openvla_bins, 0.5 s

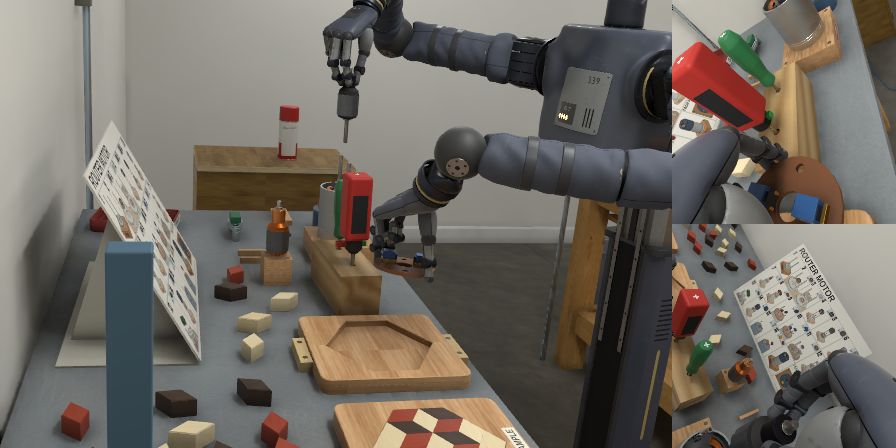R 26 -273 1493, -7 96 28, -64 17 -75, 15, tips 15 30 124, 23 60 125, 6 61 125, -10 43 56, -22 42 51. L 106 60 1228, -7 96 28, 60 27 -75, 91, tips 15 6 124, 24 -101 126, 6 -99 126, -10 -43 56, -22 -42 51. Base. Camera 509, 7 -96 -28

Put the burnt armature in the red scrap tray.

126 129 127 128 128 128 2 128 128 128 128 128 128 128 128 128 128 128 128 128 128 128 127 129 127 128 128 128 202 128 128 128 128 128 128 128 128 128 128 128 128 128 128 128 187 133 160
